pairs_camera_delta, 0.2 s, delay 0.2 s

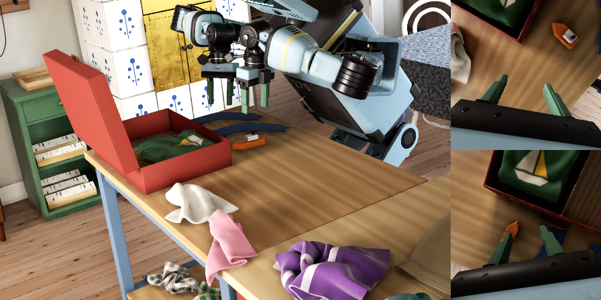R -16 -155 2058, 0 98 18, -90 -8 43, 54. L 86 -127 1878, 0 92 40, 70 -29 65, 70. Base. Camera 791, -11 -92 -38

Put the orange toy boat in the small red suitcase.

R: position x=+33 y=+20 z=+8 rotation rx=+1.1 ry=+14.7 rz=+6.5 | L: position x=+38 y=-3 z=-5 rotation rx=-0.8 ry=-5.7 rz=-5.0 grip=+3 | base forward=+0 left=+0 turn_left=+0.0
